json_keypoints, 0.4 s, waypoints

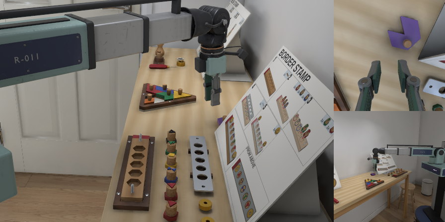R 765 -118 83, 10 -5 -99, -48 -88 0, 28. Base. Camera -107 -670 502, 70 58 -42, 65 -75 5
{"arm": {"points": [752.8, -111.6, 202.0, 776.1, -97.0, 82.8, 753.1, -138.7, 82.7]}, "base": [0.0, 0.0, 0.000]}

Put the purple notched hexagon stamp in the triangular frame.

{"arm": {"points": [759.1, -154.1, 189.0, 785.4, -141.9, 70.2, 761.3, -183.0, 70.2]}, "base": [0.0, 0.1, 0.000]}
